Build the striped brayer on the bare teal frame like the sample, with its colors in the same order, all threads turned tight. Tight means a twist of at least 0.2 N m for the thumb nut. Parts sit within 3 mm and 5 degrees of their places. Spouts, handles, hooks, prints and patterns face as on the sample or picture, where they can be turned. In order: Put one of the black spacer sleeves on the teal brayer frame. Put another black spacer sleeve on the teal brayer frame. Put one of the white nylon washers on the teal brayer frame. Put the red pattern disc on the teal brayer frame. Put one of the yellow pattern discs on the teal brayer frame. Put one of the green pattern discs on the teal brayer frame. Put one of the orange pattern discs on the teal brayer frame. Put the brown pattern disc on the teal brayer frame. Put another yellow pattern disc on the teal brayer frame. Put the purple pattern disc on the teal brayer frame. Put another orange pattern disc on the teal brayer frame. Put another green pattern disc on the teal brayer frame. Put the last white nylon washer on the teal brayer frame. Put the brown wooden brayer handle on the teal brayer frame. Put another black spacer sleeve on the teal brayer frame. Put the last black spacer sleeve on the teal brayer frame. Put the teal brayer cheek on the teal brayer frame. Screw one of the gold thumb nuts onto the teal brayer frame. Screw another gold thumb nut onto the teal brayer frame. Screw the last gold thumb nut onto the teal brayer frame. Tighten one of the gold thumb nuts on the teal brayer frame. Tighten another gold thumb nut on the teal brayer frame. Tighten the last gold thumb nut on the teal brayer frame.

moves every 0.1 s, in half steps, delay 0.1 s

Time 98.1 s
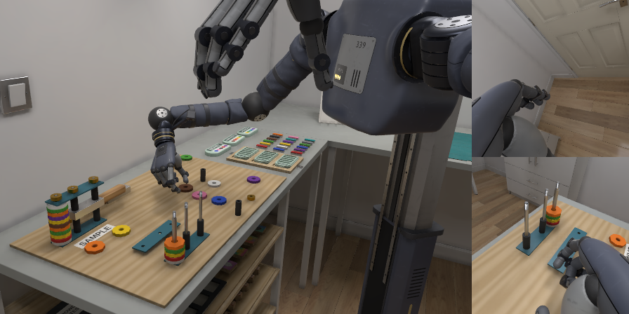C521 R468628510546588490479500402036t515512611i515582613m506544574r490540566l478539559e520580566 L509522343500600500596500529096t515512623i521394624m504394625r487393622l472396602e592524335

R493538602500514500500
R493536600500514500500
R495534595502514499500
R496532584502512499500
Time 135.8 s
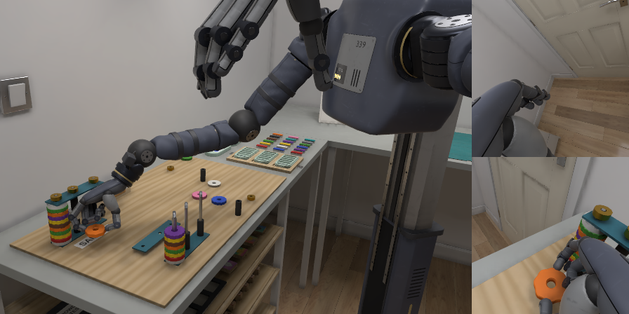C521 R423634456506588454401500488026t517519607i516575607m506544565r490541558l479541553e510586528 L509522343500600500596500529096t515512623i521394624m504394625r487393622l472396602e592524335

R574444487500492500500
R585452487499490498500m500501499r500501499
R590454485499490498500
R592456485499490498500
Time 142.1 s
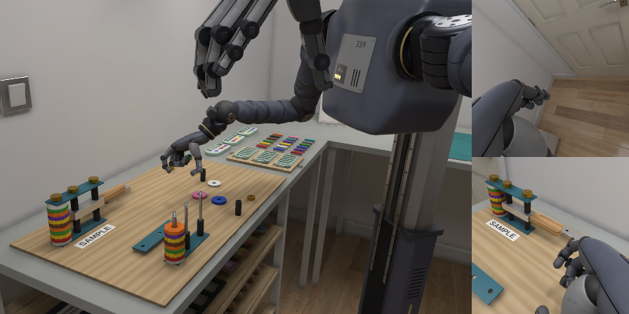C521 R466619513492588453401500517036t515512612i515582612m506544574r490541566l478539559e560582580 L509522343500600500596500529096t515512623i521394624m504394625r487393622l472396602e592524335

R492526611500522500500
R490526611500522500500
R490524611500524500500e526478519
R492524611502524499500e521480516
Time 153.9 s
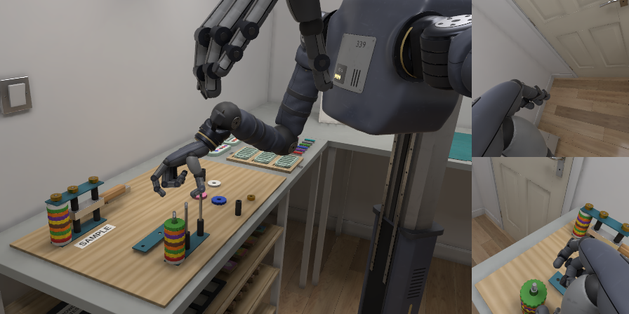C521 R472608456500588453400500500036t515512612i515582613m506544574r490540566l479539559e540599538 L509522343500600500596500529096t515512623i521394624m504394625r487393622l472396602e592524335

R515508592500530500500
R518520600500532500500
R517524602500532500500e571490558
R518526604502532499500e570486556
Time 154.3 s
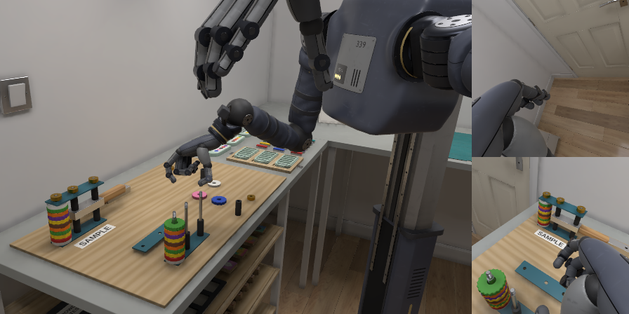C521 R475610476490588454403500522036t515512612i515582613m506544574r490540566l479539559e552599547 L509522343500600500596500529096t515512623i521394624m504394625r487393622l472396602e592524335

R518526604502534499500e573482546
R517526602500534500500e575480539
R515526603500534500500e572476536
R518526604502534499500
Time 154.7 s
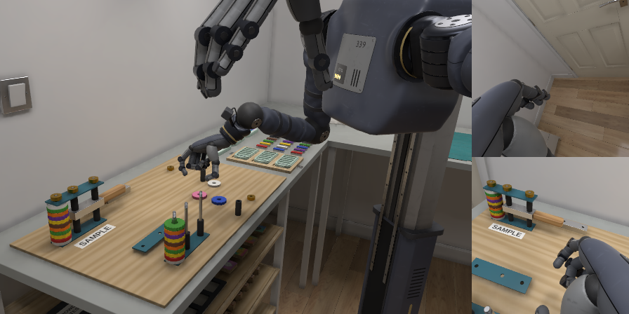C521 R478615498479588458411500545036t515512612i515582613m506544574r490540566l479539559e568595558 L509522343500600500596500529096t515512623i521394624m504394625r487393622l472396602e592524335

R518524604502534499500
R517524602500534500500
R517526602500534500500e558474514
R517526602502534499500e553476511
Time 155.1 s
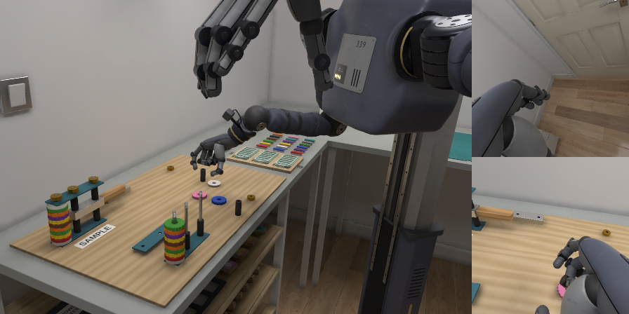C521 R482620521469588464425501566036t515512612i515582613m506544574r490540566l479539559e583589563 L509522343500600500596500529096t515512623i521394624m504394625r487393622l472396602e592524335

R515526603502534499500e546478505
R515526603500534500500e542482498
R516526600500532500500e536486494
R514532588502528499500e528492490
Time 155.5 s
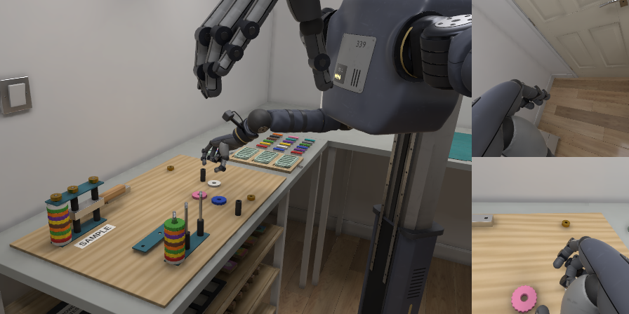C521 R485626543462588473443501582036t515512612i515582613m506544574r490540566l479539559e593584564 L509522343500600500596500529096t515512623i521394624m504394625r487393622l472396602e592524335

R510542571503524501500e519498487
R506548549501518502500
R506552530500510500500
R503548514
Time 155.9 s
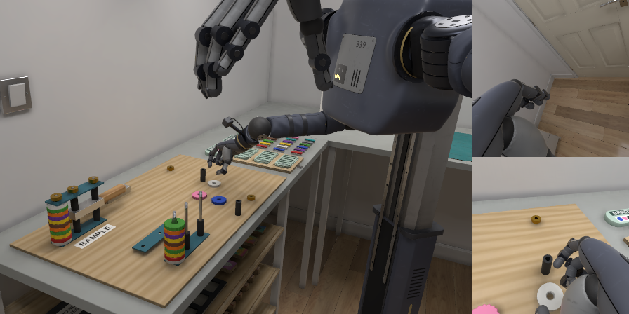C521 R487635557457588479457500590036t515512612i515582613m506544574r490540566l479539559e597583562 L509522343500600500596500529096t515512623i521394624m504394625r487393622l472396602e592524335

R501538504500502500500
R500522500
R500510500
hold
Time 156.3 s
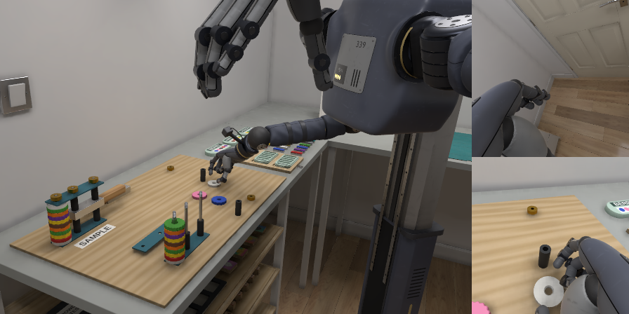C521 R488641558457588480458500591036t515512612i515582613m506544574r490540566l479539559e597585559 L509522343500600500596500529096t515512623i521394624m504394625r487393622l472396602e592524335

R500500500
hold
R499506498t500500499i500499499
R497518499
R497526499
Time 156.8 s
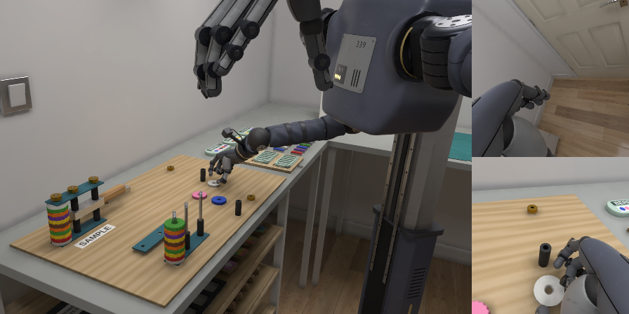C521 R488643558457588480458500591035t515512611i515581612m506544574r490540566l479539559e597585559 L509522343500600500596500529096t515512623i521394624m504394625r487393622l472396602e592524335

R498526501e492504496
R500518500
hold
hold
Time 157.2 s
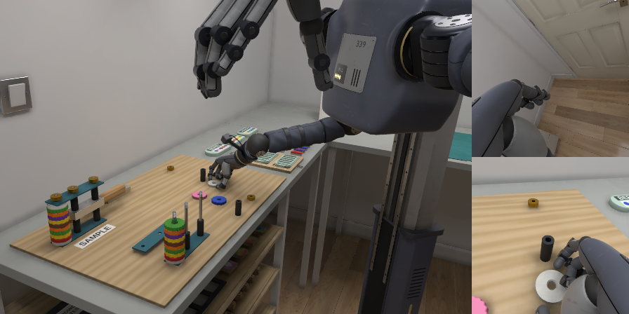C521 R487647558457588480458500591035t515512611i515581612m506544574r490540566l479539559e596586558 L509522343500600500596500529096t515512623i521394624m504394625r487393622l472396602e592524335

hold
Rt501504496i501496496
Rt501505496i501495496
Ri501496497
Rt500504499i500497499
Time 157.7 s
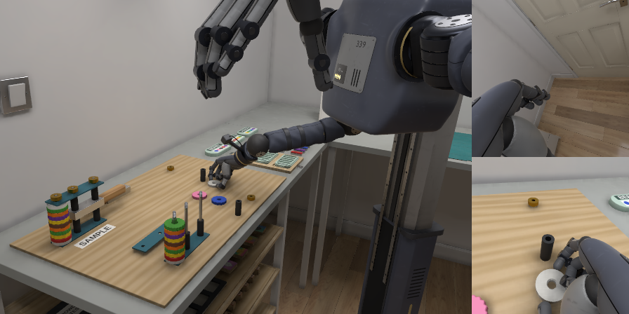C521 R487647558457588480458500591029t516516607i516577608m506544574r490540566l479539559e596586557 L509522343500600500596500529096t515512623i521394624m504394625r487393622l472396602e592524335

Rt501505500i501495500
Rt501505500i501495500
Rt500502500i500499500
Rt500501499i500498499m500500499
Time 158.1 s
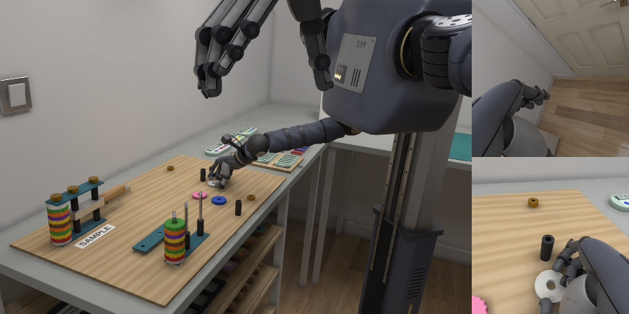C521 R487647558457588480458500591024t517520607i517573608m506544574r490540566l479539559e596586557 L509522343500600500596500529096t515512623i521394624m504394625r487393622l472396602e592524335

Rt499502498i500496498m500500497r500501498l500501498
Rt500503499r500500497
R501498502t500504499i501495499m500500497r500500497l500500497
R500484500t500505499m500500497r500500497l501500498
R500466500t500504499m500500497r500500497l501501498
R499448496m500500497r500500497l501501498
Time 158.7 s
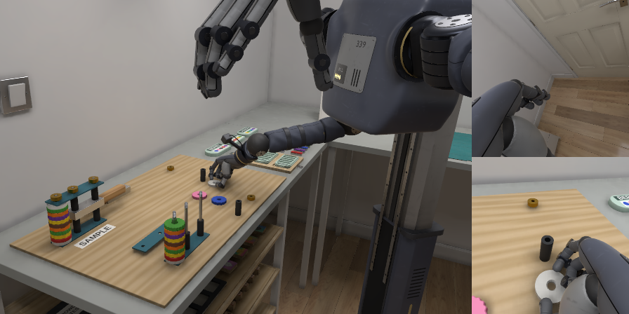C521 R487646558457588480458500591024t516520607i517573608m506544570r490540562l479539556e596586558 L509522343500600500596500529096t515512623i521394624m504394625r487393622l472396602e592524335

R499434492500498500500m500500497l500500498e502488525
R498426482500494500500m500500497r500501498l500500498e497486529
R496426470500490500500e494490525
R493432456500486500500e488494519
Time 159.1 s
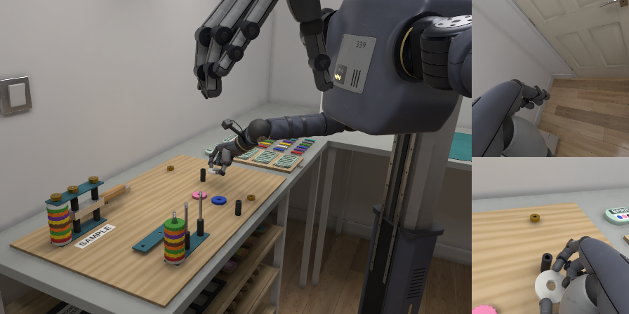C521 R487633556458588479456500590024t516520607i517573608m506544566r490540559l479540554e597584562 L509522343500600500596500529096t515512623i521394624m504394625r487393622l472396602e592524335

R491442444500480500500
R489452432500476500500
R487462420500474500500r499501499l500501500
R485474408500470500500e456518503
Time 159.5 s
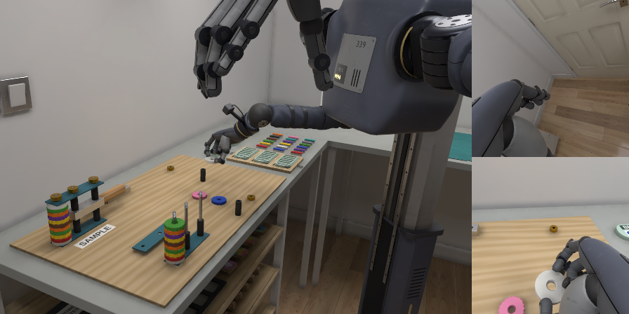C521 R485620544461588474444500583024t516520607i517573608m506544565r490541559l479540553e594583565 L509522343500600500596500529096t515512623i521394624m504394625r487393622l472396602e592524335

R484482400500466500500e448520501
R482486396500466500500t500505498i500494498m500501499r500501499l500500499e444524496
R482486394498466501500t500506498m500501498
R481486392497464499500t501507498i501493498r500501498l500501499
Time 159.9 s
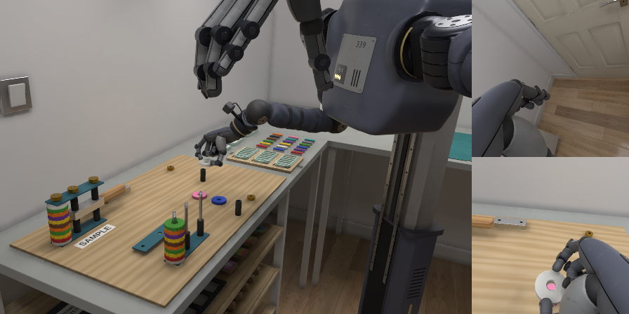C521 R482616523468588466427499568024t516520607i517573608m506544565r490542558l478541553e583588565 L509522343500600500596500529096t515512623i521394624m504394625r487393622l472396602e592524335

R483486391499464498500i501492497l500501499
R484486393500464500500t500509498i501491497m500500499e429526472
R484486393498466501500e427522468
R482486394498466501500
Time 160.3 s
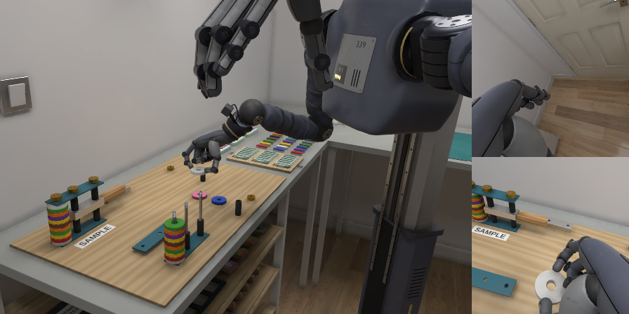C521 R478613500478589459412500547024t517520607i516573608m506545563r490543556l478542551e569594559 L509522343500600500596500529096t515512623i521394624m504394625r487393622l472396602e592524335

R481486392500464500500
R481486392500464500500
R484486393498466501500
R484486393497466499500e426502447
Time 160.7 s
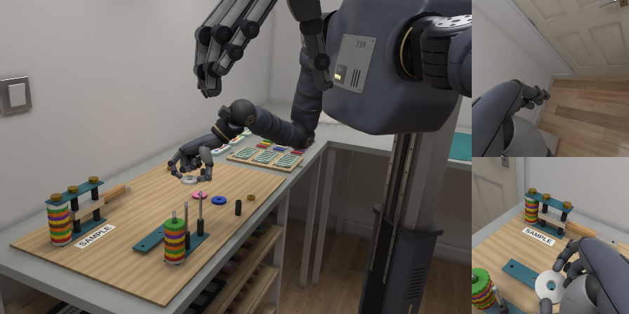C521 R475610477489589455403500523024t516520607i516573608m506545563r490543556l478542551e553598550 L509522343500600500596500529096t515512623i521394624m504394625r487393622l472396602e592524335

R483486398499466498500
R484492412500472500500
R488500430498478501500
R494512453498484501500
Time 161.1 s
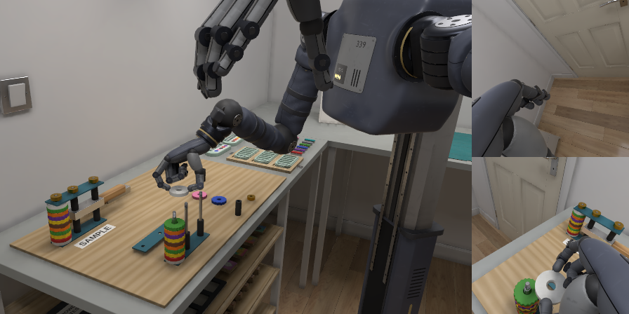C521 R471607455501589454400500499024t516520607i516573608m506545563r490543556l478542551e539598538 L509522343500600500596500529096t515512623i521394624m504394625r487393622l472396602e592524335

R497522473498490501500
R499528490t500507498i501493498
R499528498t500505499i501495499
R501518502500500500500t500504499m500500501
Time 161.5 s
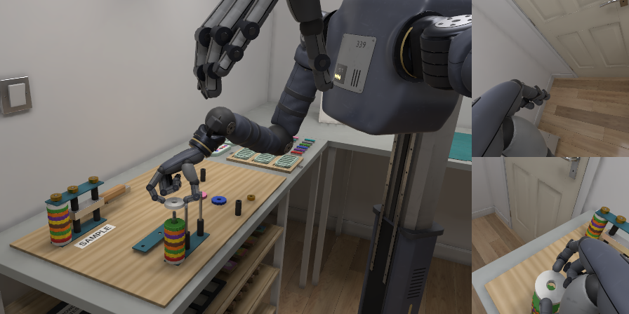C521 R470611448504588453400500491024t516520607i516573608m506545563r490543556l478542551e536598535 L509522343500600500596500529096t515512623i521394624m504394625r487393622l472396602e592524335

Rr500500501l501499501
Ri500496499m500500502
R500498500r500499501
hold
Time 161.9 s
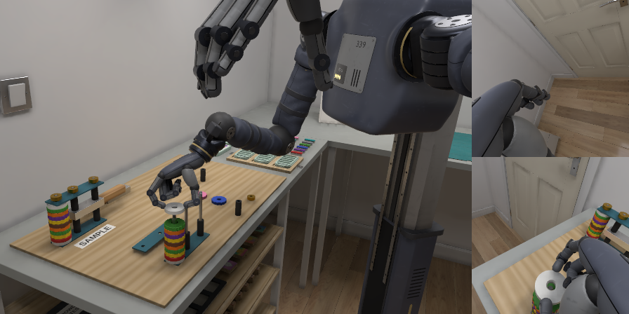C521 R470614448504588453400500491024t516520607i517573608m506545564r490543557l478541552e537598536 L509522343500600500596500529096t515512623i521394624m504394625r487393622l472396602e592524335

hold
hold
R500498500
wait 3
R498500501
R496500499
hold
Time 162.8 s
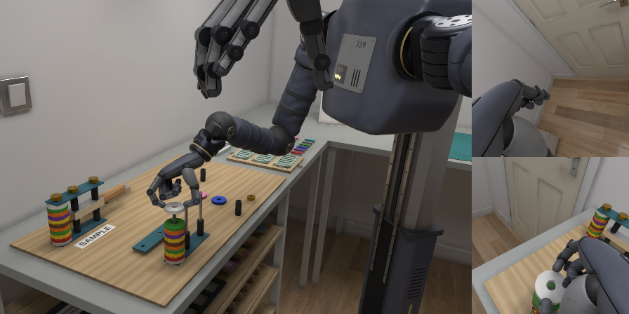C521 R470613448504588453400500491024t516520607i516573608m506545565r490542558l478541552e537598536 L509522343500600500596500529096t515512623i521394624m504394625r487393622l472396602e592524335

R500502500
R501508502
R501510502
R500510500
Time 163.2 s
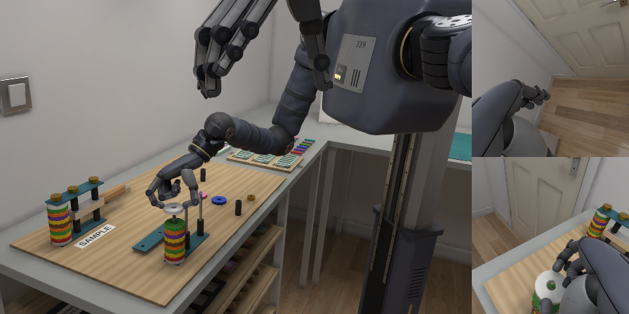C521 R470614448504588453400500491024t516520607i516573608m506545565r490542558l478541552e537598536 L509522343500600500596500529096t515512623i521394624m504394625r487393622l472396602e592524335

R500512500
R500520500
R500526500
R500526500
